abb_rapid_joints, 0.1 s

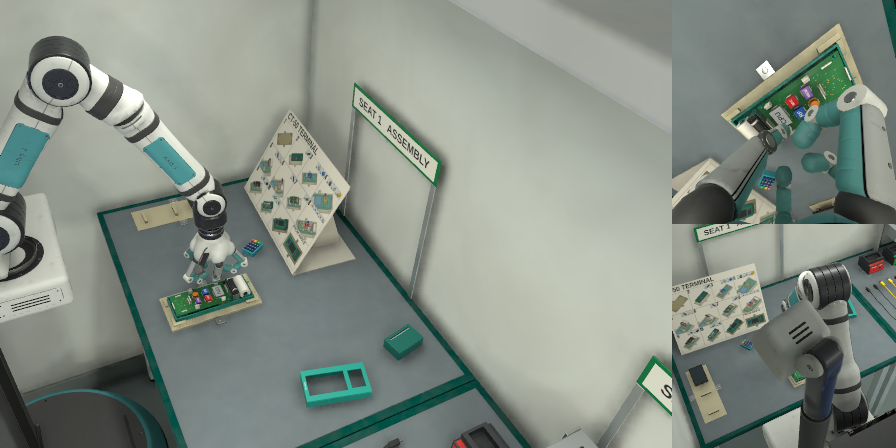R joints 8 25 123 0 31 -99, 486 -62 85, -1 0 -100, 0 100 0, 20, tips 0 0 147, 26 -8 109, 16 22 109, -16 22 109, -26 -8 108. Torso joints 697. Base. Camera 182 -1125 1182, 40 66 -64, 88 -46 7
MoveAbsJ [8.4,25.4,123.4,0.0,31.4,-98.7], vmax, fine, tool0;
g_MoveTo 20.2;
Set_thumb [0.0,-0.2,146.8];
Set_index [25.7,-8.4,108.7];
Set_middle [15.9,22.1,108.6];
Set_ring [-16.1,21.6,108.6];
Set_little [-25.8,-8.5,108.2];
Set_torso [697.1];
Set_base [0.0,0.0,0.0];

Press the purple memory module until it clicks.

MoveAbsJ [9.7,23.0,128.7,0.0,28.5,-100.0], vmax, fine, tool0;
g_MoveTo 20.5;
Set_thumb [0.0,-0.8,147.0];
Set_index [25.8,-8.3,108.8];
Set_ring [-15.7,21.6,108.8];
Set_little [-25.6,-8.2,108.2];
